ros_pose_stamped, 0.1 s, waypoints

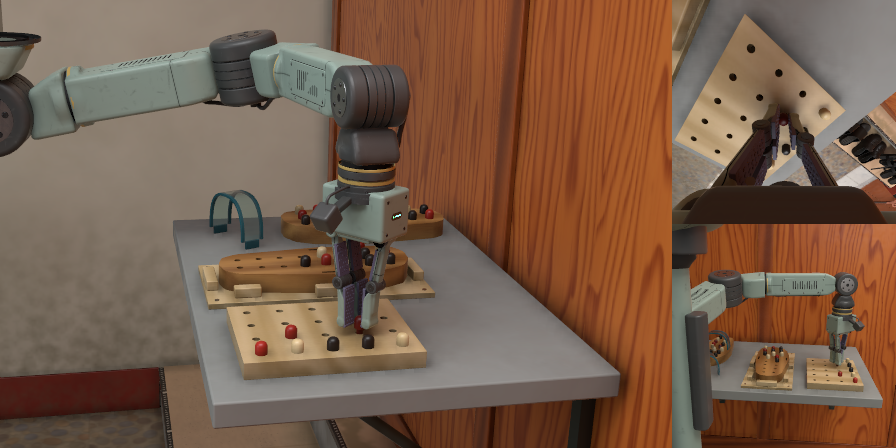R 683 -399 48, 0 0 -100, 69 -72 0, 11. Camera 483 -1427 465, 15 95 -29, 99 -15 3
pose: {position: {x: 0.6830, y: -0.3985, z: 0.0485}, orientation: {x: 0.928, y: 0.372, z: 0.000, w: 0.001}}
gripper: {position: 0.0110}

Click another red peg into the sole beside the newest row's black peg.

pose: {position: {x: 0.6837, y: -0.3935, z: 0.0581}, orientation: {x: 0.929, y: 0.370, z: -0.001, w: 0.001}}
gripper: {position: 0.0002}
